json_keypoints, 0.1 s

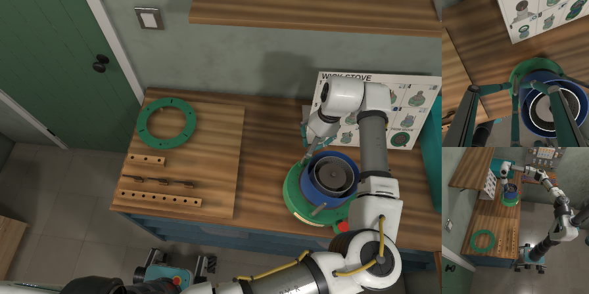R 541 -528 1068, 0 0 -100, -74 -67 0, 20, tips 0 -16 200, 14 8 200, -14 8 200. Base. Camera 109 -331 1893, 44 10 -89, 14 -99 -4
{"arm": {"points": [541.2, -528.7, 1187.6, 556.0, -515.0, 1067.6, 526.7, -541.7, 1067.5], "thumb": [0.0, -15.9, 199.6], "index": [14.4, 8.2, 200.2], "middle": [-14.1, 7.8, 199.5]}, "base": [0.0, 0.0, 0.000]}

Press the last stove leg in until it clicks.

{"arm": {"points": [541.0, -528.6, 1189.8, 556.1, -514.7, 1069.9, 526.3, -541.8, 1069.7], "thumb": [0.0, -16.7, 199.6], "index": [14.6, 9.1, 200.0], "middle": [-13.7, 7.8, 199.5]}, "base": [0.0, -0.1, 0.000]}
